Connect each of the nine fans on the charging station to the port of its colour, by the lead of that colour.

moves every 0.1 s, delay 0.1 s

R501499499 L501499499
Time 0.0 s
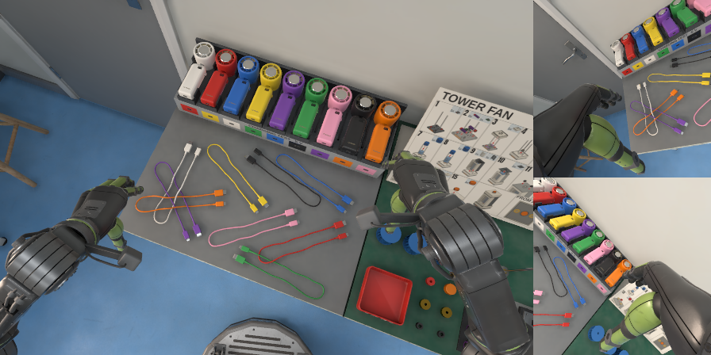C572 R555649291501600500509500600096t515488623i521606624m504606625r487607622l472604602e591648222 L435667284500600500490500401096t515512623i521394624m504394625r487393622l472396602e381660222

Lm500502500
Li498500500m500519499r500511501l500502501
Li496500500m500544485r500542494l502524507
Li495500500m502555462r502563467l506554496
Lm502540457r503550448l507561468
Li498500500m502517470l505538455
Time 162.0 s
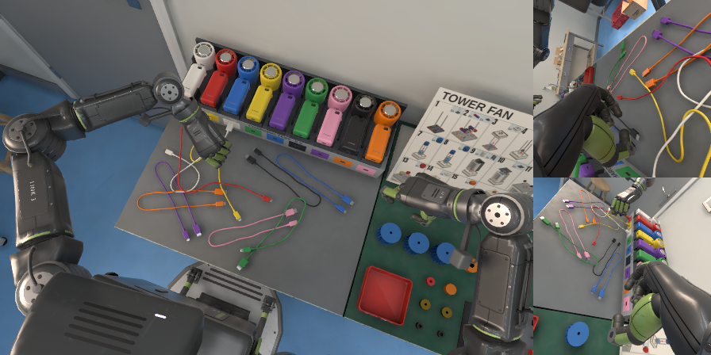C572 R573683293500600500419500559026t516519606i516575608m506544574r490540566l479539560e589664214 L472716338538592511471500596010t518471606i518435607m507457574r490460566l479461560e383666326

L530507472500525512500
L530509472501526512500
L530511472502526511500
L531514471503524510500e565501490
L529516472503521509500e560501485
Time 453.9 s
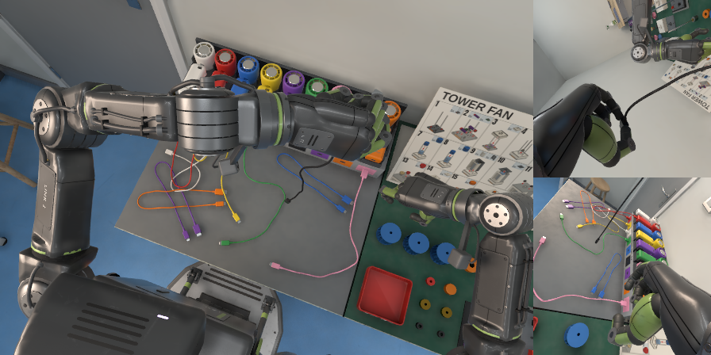C572 R572683293500600500419500559026t516518606i516575608m506543574r491540566l478539559e589665214 L538602306569527567430499572005t521468607i518441609m507455562r490457556l478458551e427621313

L520504469499509501500
L518503471499509501500e520499492
L515503476500507500500e513495491
L509502484500505500500e507494492
Le504498496
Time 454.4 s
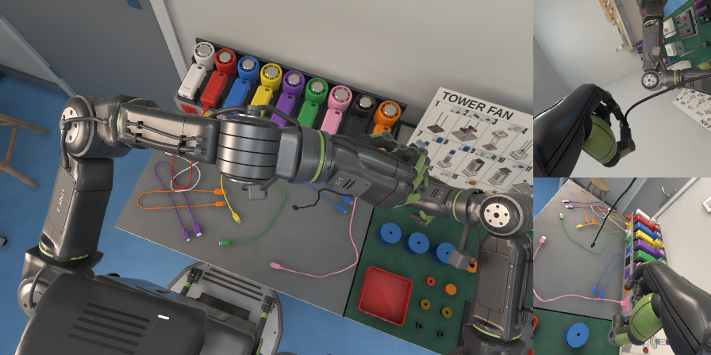C572 R573683293500600500419500559026t516518606i516575608m506543574r491540566l478539559e589665214 L549604290578529555442500582005t520468607i518441609m507455562r490457556l478458551e436620309

L499499498
hold
hold
hold
hold
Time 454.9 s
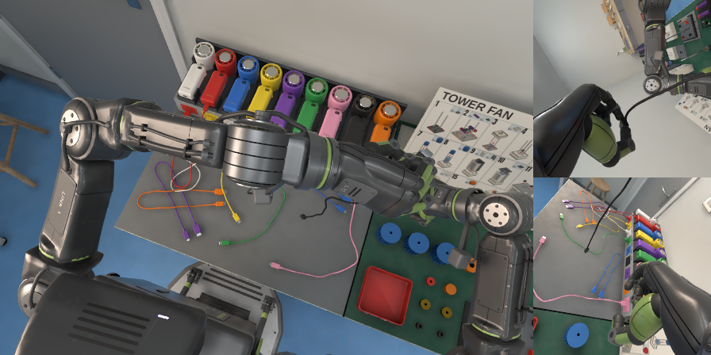C572 R572683293500600500419500559026t516518606i516575608m506543574r491540566l478539559e589665214 L550604290579529554443500582005t520468607i518441609m507455562r490457556l478458551e436620309

hold
Lt498494496
hold
hold
hold
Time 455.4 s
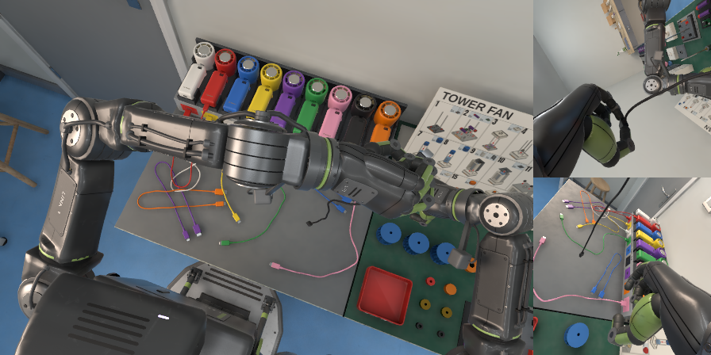C572 R572683293500600500419500559026t516518606i516575608m506543574r491540566l478539559e589665214 L550604290579529554443500582005t519468607i518440609m507455562r490457556l478458551e436620309

hold
hold
hold
hold
hold
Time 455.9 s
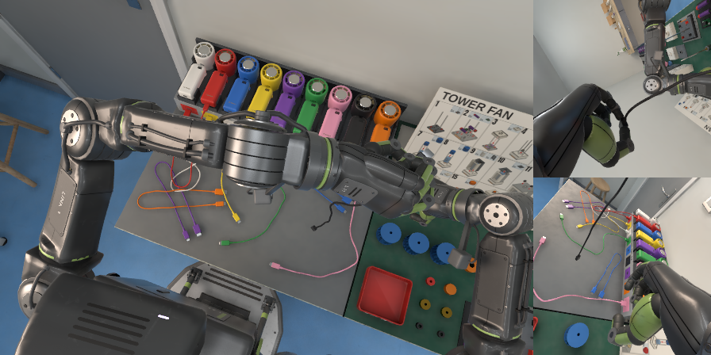C572 R572683293500600500419500559026t516518606i516575608m506543574r491540566l478539559e589665214 L550604290579529554443500582005t519468607i518440609m507455562r490457556l478458551e436620309

hold
hold
hold
hold
hold
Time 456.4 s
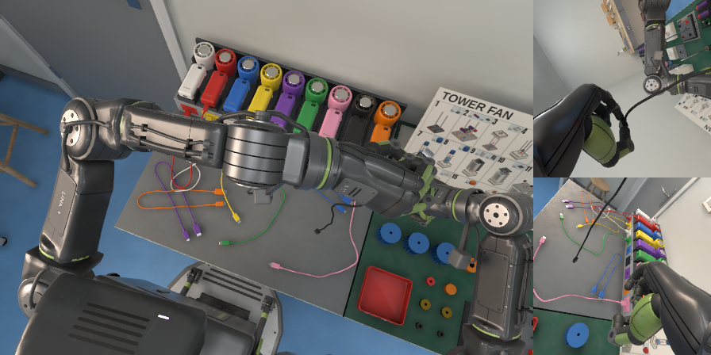C572 R572683293500600500419500559026t516518606i516575608m506543574r491540566l478539559e589665214 L550604290579529554443500582005t519468607i518440609m507455562r490457556l478458551e436620309

hold
hold
hold
hold
hold
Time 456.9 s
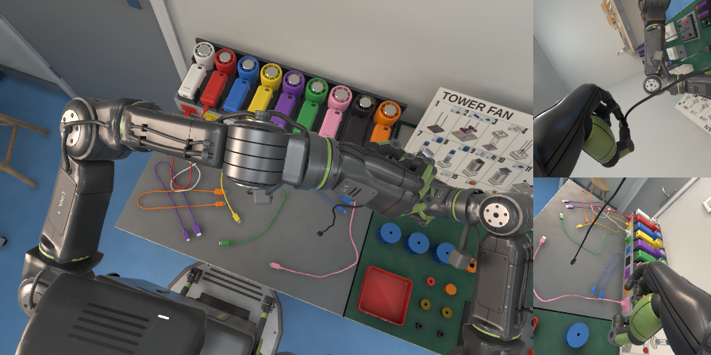C572 R572683293500600500419500559026t516518606i516575608m506543574r491540566l478539559e589665214 L550604290579529554443500582005t519468607i518440609m507455562r490457556l478458551e436620309

hold
hold
hold
hold
hold
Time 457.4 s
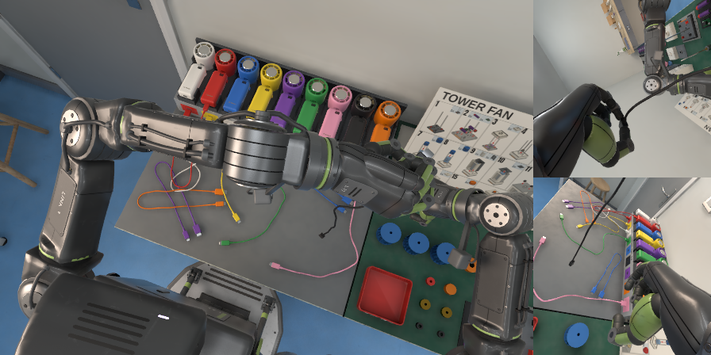C572 R572683293500600500419500559026t516518606i516575608m506543574r491540566l478539559e589665214 L550604290579529554443500582005t519468607i518440609m507455562r490457556l478458551e436620309

hold
hold
hold
hold
hold
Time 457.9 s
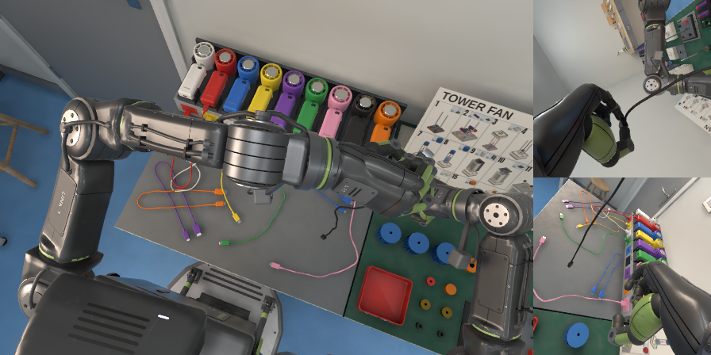C572 R572683293500600500419500559026t516518606i516575608m506543574r491540566l478539559e589665214 L550604290579529554443500582005t519468607i518440609m507455562r490457556l478458551e436620309

hold
hold
hold
hold
hold
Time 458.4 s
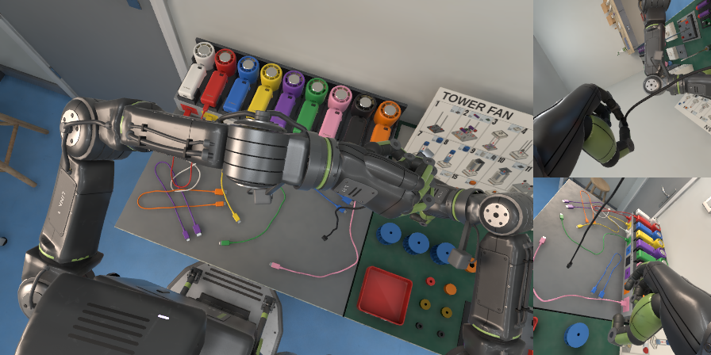C572 R572683293500600500419500559026t516518606i516575608m506543574r491540566l478539559e589665214 L550604290579529554443500582005t519468607i518440609m507455562r490457556l478458551e436620309

hold
hold
hold
hold
hold
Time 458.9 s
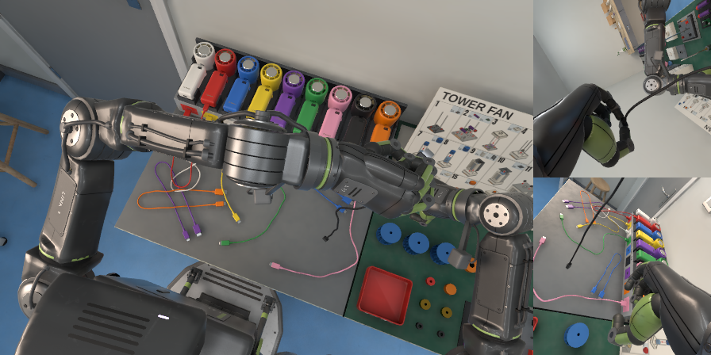C572 R572683293500600500419500559026t516518606i516575608m506543574r491540566l478539559e589665214 L550604290579529554443500582005t519468607i518440609m507455562r490457556l478458551e436620309

hold
hold
L506506495500502500500t498495497e505499497
L514514490500504500500e509498494
L519520486499505501500e511498492
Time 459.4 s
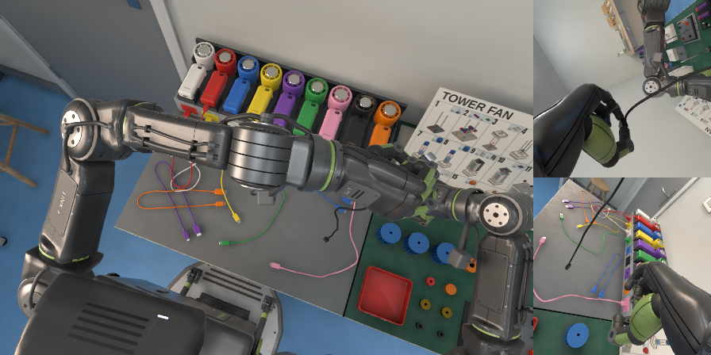C572 R572683293500600500419500559026t516518606i516575608m506543574r491540566l478539559e589665214 L553608288580530552446500584005t518468607i518440609m507455562r490457556l478458551e437619308

L519523484499506501500e513497491
L512523484499505501500e507497494
L504523485499504502500e502496495
L497522485499504502500e499497498
L492522484499503502500e497500502
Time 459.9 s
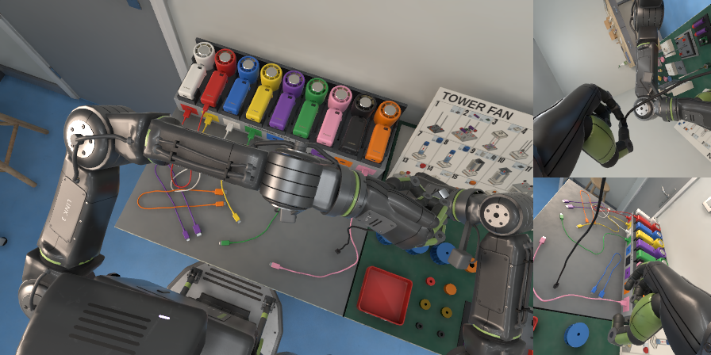C572 R572683293500600500419500559026t516518606i516575608m506543574r491540566l478539559e589665214 L559621279583533544453500588005t518468607i518440609m507455562r490457556l478458551e439617305

L488523484499503502500e496500503
L486524484499503503500
L483526485498503503500
L480528487498502503500
L475530492498501504500e485496503
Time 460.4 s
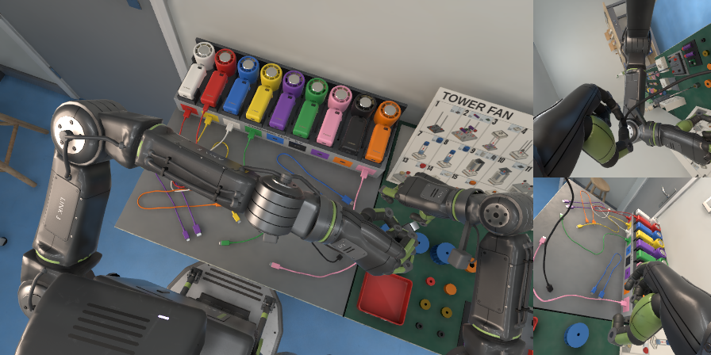C572 R572683293500600500419500559026t516518606i516575608m506543574r491540566l478539559e589665214 L552636271584539539458500591005t518468607i518440609m507455562r490457556l478458551e434617307

L472532496498500505500t500494497i502510494e483497505
L472532501498499505500e485502508
L474532505498498505500t501492496i502511493
L476533510497496505500t501491495i502512492
L477532516497494504500t501489495i503514492
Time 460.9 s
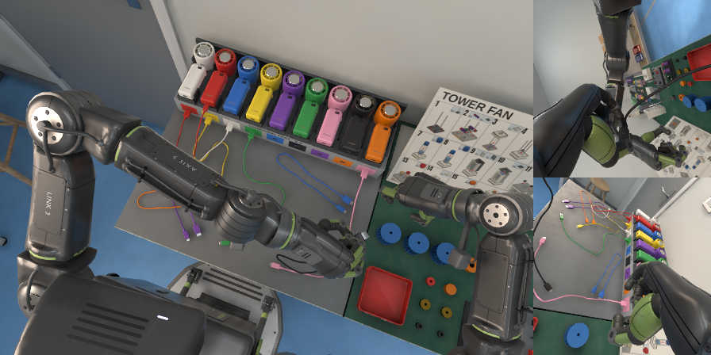C572 R572683293500600500419500559026t516518606i516575608m506543574r491540566l478539559e589665214 L537655273579548539455500589005t518468607i518440609m507455562r490457556l478458551e424619313

L478531519498492504500t500490495i503513493
L479530520499492504500t500492496i500511494
L481529521498492503500t502490495i495511493
L483530523498490503500t502489494i498513492
L486531526498489503500t502490495i500512493
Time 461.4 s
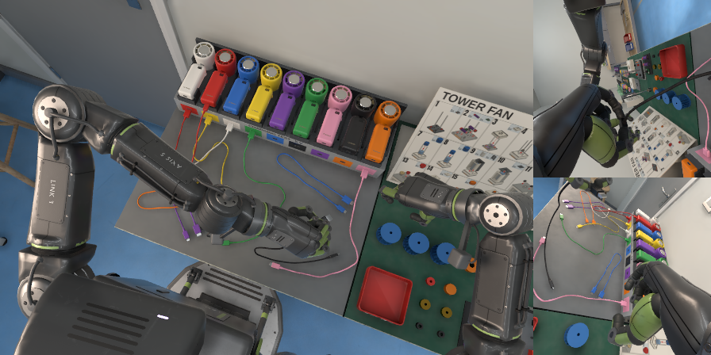C572 R572683293500600500419500559026t516518606i516575608m506543574r491540566l478539559e589665214 L527672285568554549441501581005t518468607i518441609m507455562r490457556l478458551e417632322

L488530527498488502500t501494496i502508495
L489529527499488502500t500494496
L490529527499488502500
L490529528498488502500
L490530528498488502500
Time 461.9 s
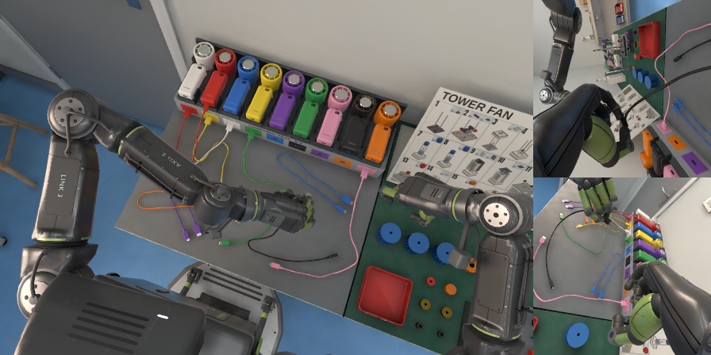C572 R572683293500600500419500559026t516518606i516575608m506543574r491540566l478539559e589665214 L521689301554559561425501566005t519468607i519440609m507455562r490457556l478458551e413647327

L492531529499488502500e496523505
L493532529499488501500e497524504
L494534530498489501500
L496535529497489501500
L496536529497489500500
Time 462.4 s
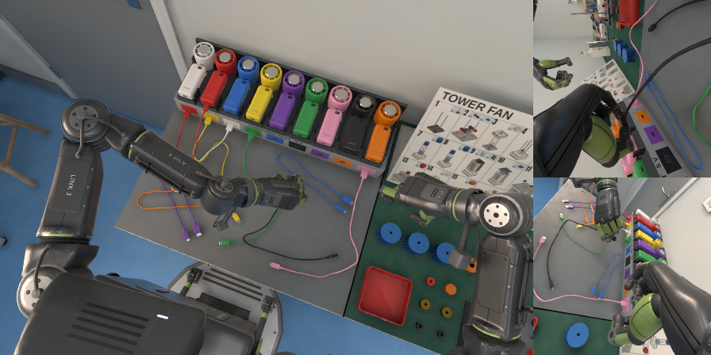C572 R572683293500600500419500559026t516518606i516575608m506543574r491540566l478539559e589665214 L517709318537563568412501548005t519468607i519440609m507455562r490457556l478458551e411662330

L497535529498490500500
L499534529499492500500
L501532527499494500500
L502526521i501509495
L503518515i501508496e503508499
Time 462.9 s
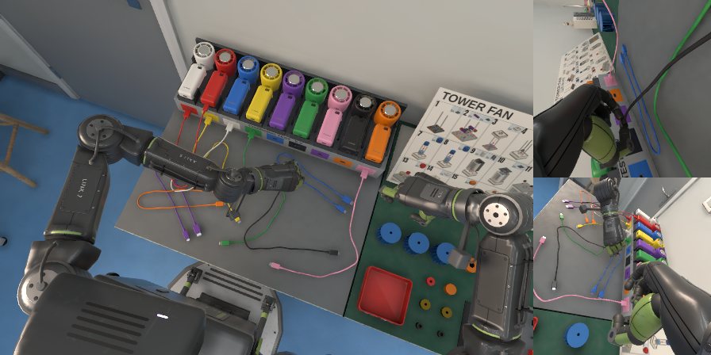C572 R572683293500600500419500559026t516518606i516575608m506543574r491540566l478539559e589665214 L517727333528565571406502535005t519468607i518440609m507455562r490457556l478458551e410676329

L502509507
hold
L499498499500500500500
hold
hold
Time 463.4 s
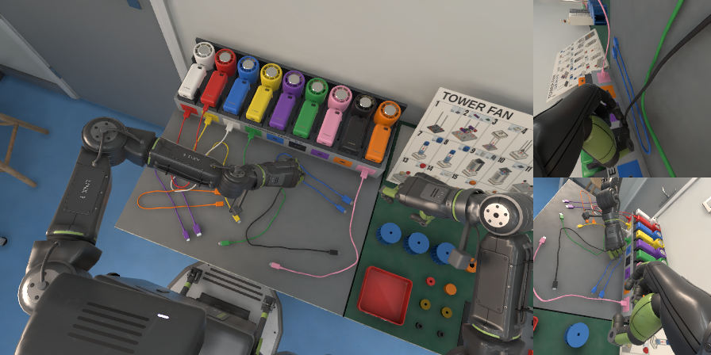C572 R572683293500600500419500559026t516518606i516575608m506543574r491540566l478539559e589665214 L518730335528565571407501536005t519468607i518440609m507455562r490457556l478458551e411677329

L499499499
hold
L501498503
L504497512500501501500
L506496519
L506497519500501501500
L504498514
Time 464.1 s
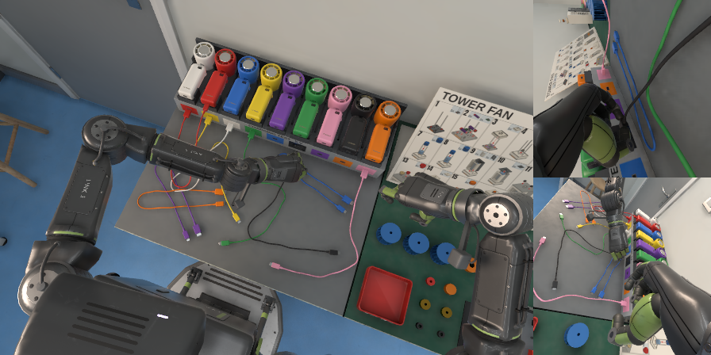C572 R572683293500600500419500559026t516518606i516575608m506543574r491540566l478539559e589665214 L520729341528565570407500536005t519468607i518440609m507455562r490457556l478458551e413673329

L501498507
hold
hold
hold
hold
L499500500t499494496i502509495
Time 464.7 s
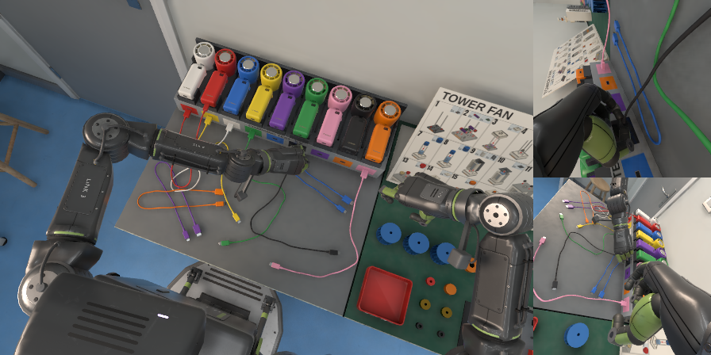C572 R572683293500600500419500559026t516518606i516575608m506543574r491540566l478539559e589665214 L521729344528565570407500537005t519468607i518440609m507455562r490457556l478458551e414673329

L500500500t499493496i502510495
L501500500
L501500500
L499500501
hold
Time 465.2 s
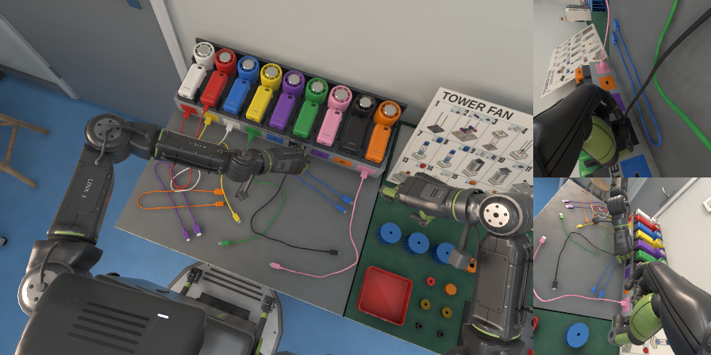C572 R572683293500600500419500559026t516518606i516575608m506543574r491540566l478539559e589665214 L522730344528565570407500537005t518468607i519440609m507455562r490457556l478458551e414673329

L499499500
L501499500499500499500
L500499500498500495500
L497499501498500493500
L497499502500500499500t501491495i502512493
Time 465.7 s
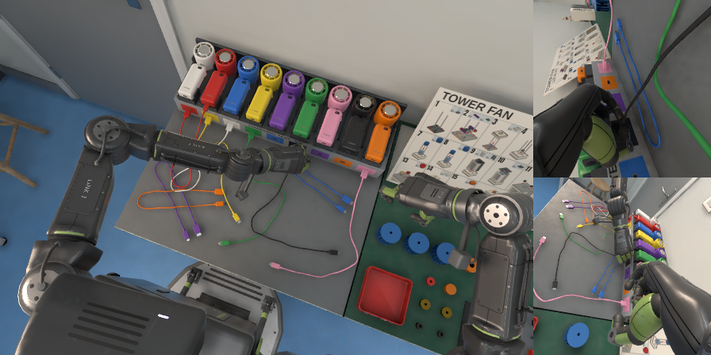C572 R572683293500600500419500559026t516518606i516575608m506543574r491540566l478539559e589665214 L522730344532565569407506537005t518468607i519440609m507455562r490457556l478458551e412677329

L498499501502500506500t500493496i501510494
L500498500504500509500
L501499500504500508500
L501499501501500501500t500492496i502511494
L500499501498500494500t500490495i502512493
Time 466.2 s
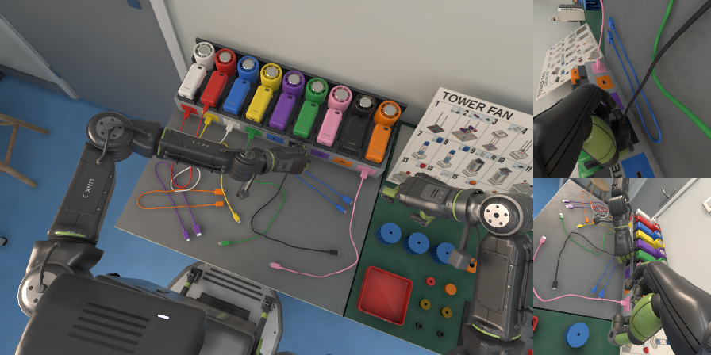C572 R573683293500600500419500559026t516518606i516575608m506543574r491540566l478539559e589665214 L522730345525565571407496537005t518468606i518440609m507455562r490457556l478458551e416671329

L498499501497500492500t500488494i503514492
L498499502497500494500t500487493i503515491
L499499502499500499500t501485492i504517490
L499499501502500503500t501483491i503518488
L499499501502500503500
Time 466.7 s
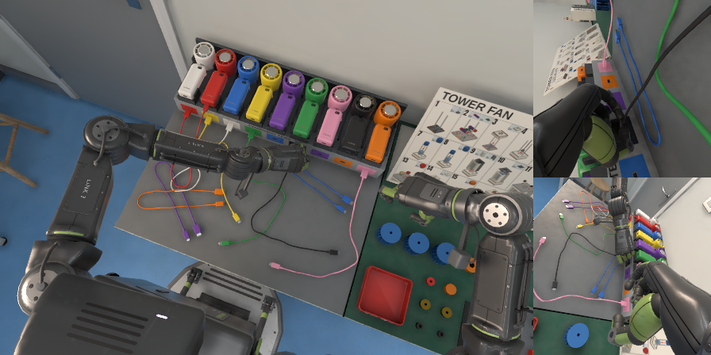C572 R572683293500600500419500559026t516518606i516575608m506543574r491540566l478539559e589665214 L522730345529565570407502537005t518468607i518440609m507455562r490457556l478458551e414674329

Lt501483490
hold
hold
L499499501501500501500t501478486i505522484e504495500
L499500501t502477485i506523483e505495500
L500500502500499498500
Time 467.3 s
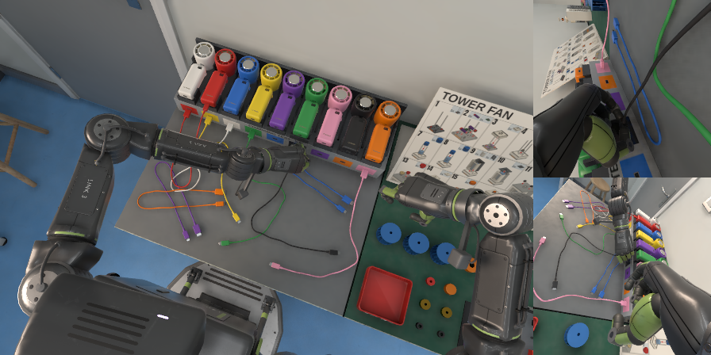C572 R572682293500600500419500559026t516518606i516575608m506543574r491540566l478539559e589665214 L522730345528565570407500538005t519468607i518441609m507455562r490457556l478458551e415672329

L500500503499499497500
L499500505501500502500
L499501506502500506500
L499500507501500502500
L499500507499499496500
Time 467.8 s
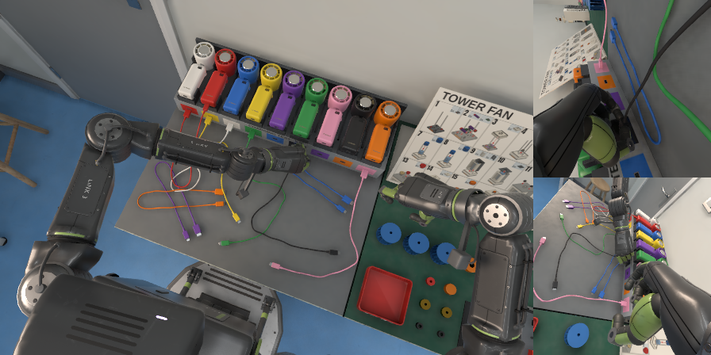C572 R572682293500600500419500559026t516518606i516575608m506543574r491540566l478539559e589665214 L522730345527565571407497538005t520467607i518440608m507455562r490457556l478458551e416671329

L499500507499499498500
L498499506501500503500
L498498504
L498498502500499499500
hold
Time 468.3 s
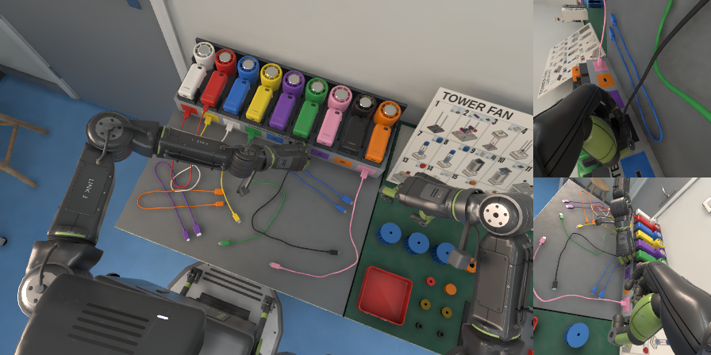C572 R573683293500600500419500559026t516518606i516575608m506543574r491540566l478539559e589665214 L523730347527565571407498538005t520467607i518440608m507455562r490457556l478458551e416671329

hold
hold
hold
hold
hold
L499499500502500504500t499479486i505522484
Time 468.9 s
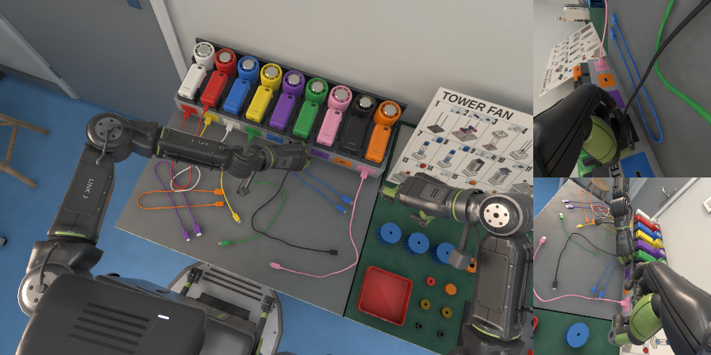C572 R572683293500600500419500559026t516518606i516575608m506543574r491540566l478539559e589665214 L523730347528565571407499537005t520467607i518440609m507455562r490457556l478458551e416671329

L499500498503500507500t498480487i505521485
L498500499501500502500t498481488i505521486
L498500500497500494500t498483490i504519488
L498499500496500489500t498487492i504516490
L499499501497500490500t499485491i504517489
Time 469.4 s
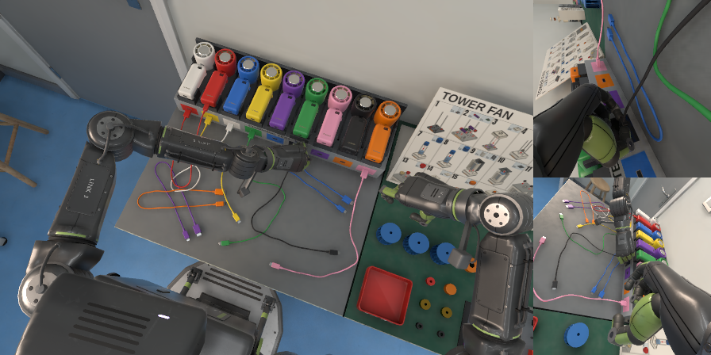C572 R572683293500600500419500559026t516518606i516575608m506543574r491540566l478539559e589665214 L522730346528565570407500537005t519467607i518440609m507455562r490457556l478458551e414674329

L500499501500500498500t499486492
L502498500502500506500
L502498501503500509500t499484491i504519488e519476500
L500498501503500508500t499483490i504519487
L499498502501500502500t499483490
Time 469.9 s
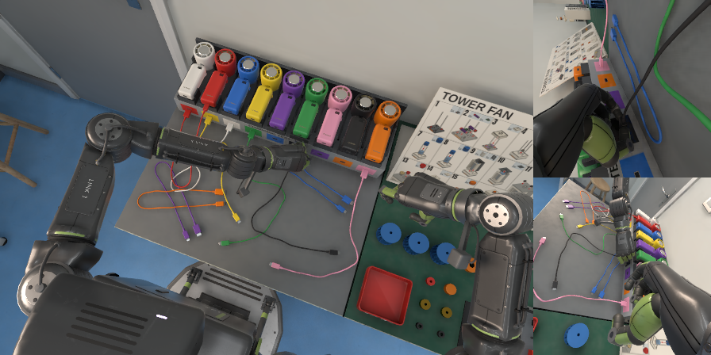C572 R572682293500600500419500559026t516518606i516575608m506543574r491540566l478539559e589665214 L523730346526565571407496537005t519468607i518441609m507455562r490457556l478458551e418669329

L499499502499500497500
L499499503500500499500
L499499504501500502500
L500499504501500500500
L499499505500500497500
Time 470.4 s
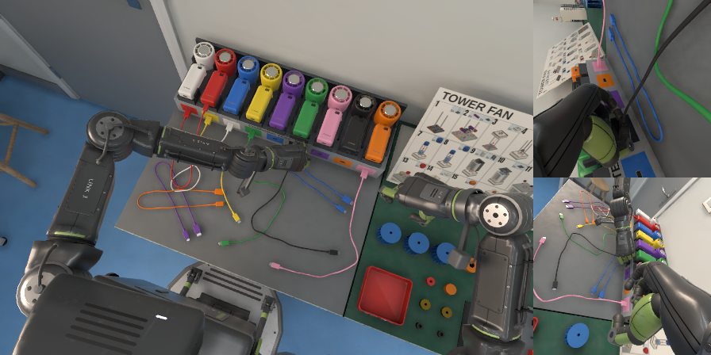C572 R572682293500600500419500559026t516518606i516575608m506543574r491540566l478539559e589665214 L523730346526565571407496537005t519468607i519441609m507455562r490457556l478458551e417670329

L499499506499500497500
hold
hold
L499500506t500480488i504521486
L499501507t501476484i505525481
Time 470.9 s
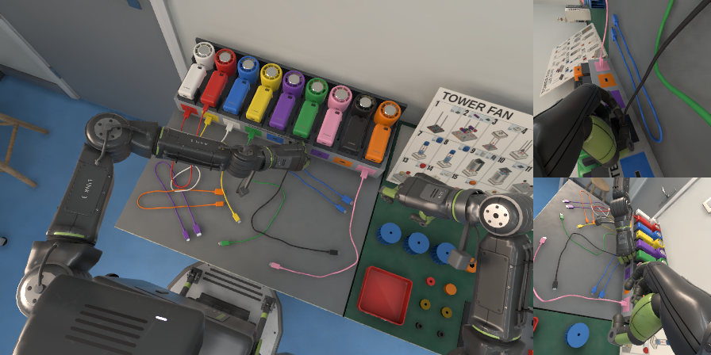C572 R572682293500600500419500559026t516518606i516575608m506543574r491540566l478539559e589665214 L523730346528565570407500538005t519468607i519441609m507455562r490457556l478458551e416671329

L499500508500499500500t500475483i505525480
L499500509500499499500i506526480
L499500510501499501500
L499500511502499503500
L499499508501499501500
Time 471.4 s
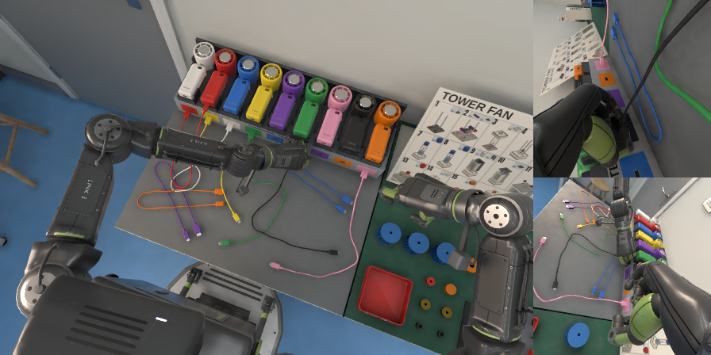C572 R572682293500600500419500559026t516518606i516575608m506543574r491540566l478539559e589665214 L523730348528565570407499538005t518467607i518440609m507455562r490457556l478458551e416671329

hold
hold
L499500508t501475482i506527479
L500501509
L500501511500499499500t501474482i506527478
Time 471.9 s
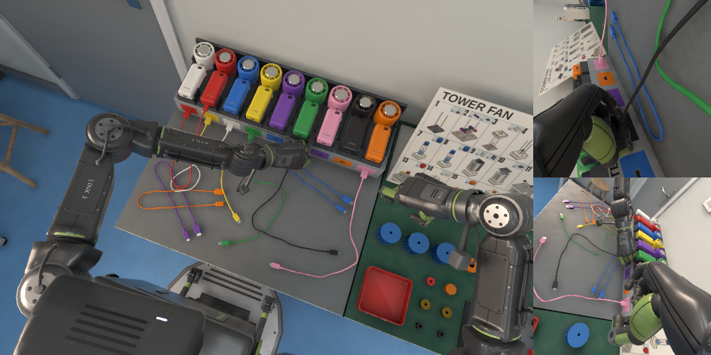C572 R572682293500600500419500559026t516518606i516575608m506543574r491540566l478539559e589665214 L523730348528565571407499538004t518467607i518440609m507455562r490457556l478458551e416671329

L500501513
L500501512t503474482i506527479
L500500511501499501500
hold
hold
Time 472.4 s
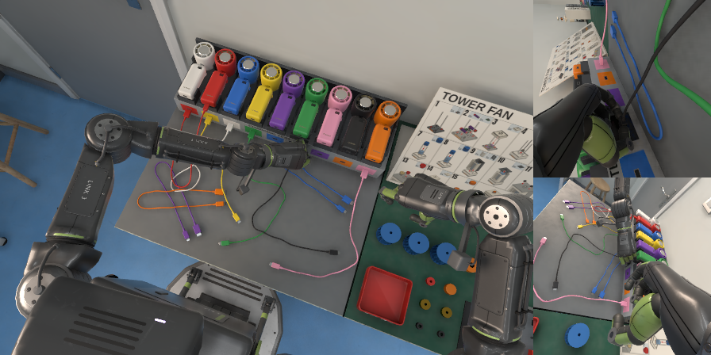C572 R572682293500600500419500559026t516518606i516575608m506543574r491540566l478539559e589665214 L523730348529565570408500538004t519467606i519439608m507455562r490457556l478458551e416671329

hold
L499500504
L499499499
L499499496501499503500
L498499495501500505500
L498499495500500501500t502477485i505525483
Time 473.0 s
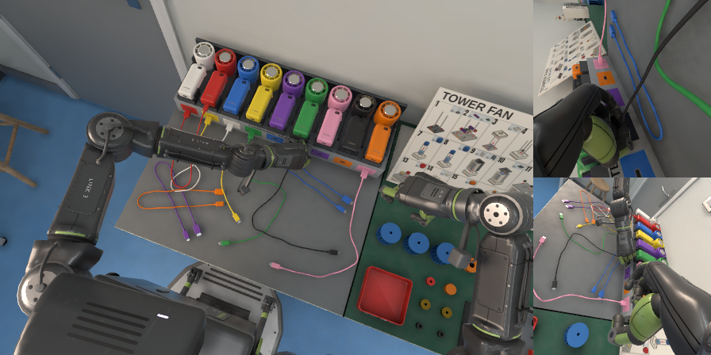C572 R573683294500600500419500559026t516518606i516575608m506543574r491540566l478539559e589665214 L523730348526565572407496537004t519467607i518440608m507455562r490457556l478458551e417669329

L498499495499500496500t501482488i504521486m500499499r500499499l500499499
Lt501481488l500499500e498505500
Lt502479485i505523483
Lt502476483i505525480m500501501
Lt503474481i506527478r500500501
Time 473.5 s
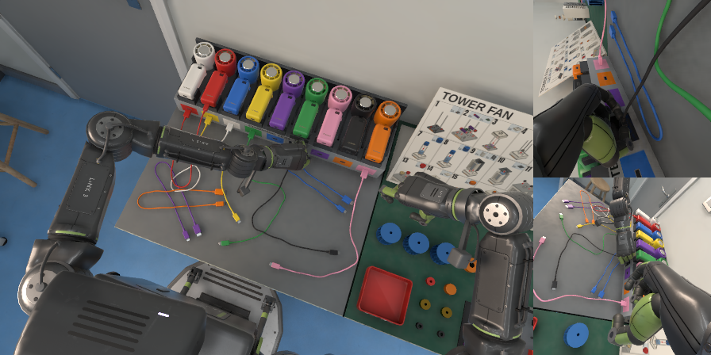C572 R572683293500600500419500559026t516518606i516575608m506543574r491540566l478539559e589665214 L523730347527565571407499537005t518467607i518440609m506454561r490456555l477458550e416671329

Rt499495503i499506504
Rt500491512i499514516 L499499500
Rt499487516i499512516 L499498504l501501500
Rt500490513 L499498506t502476483i506526480
Rt500493507i500502503 L499499505t501481489i504521487
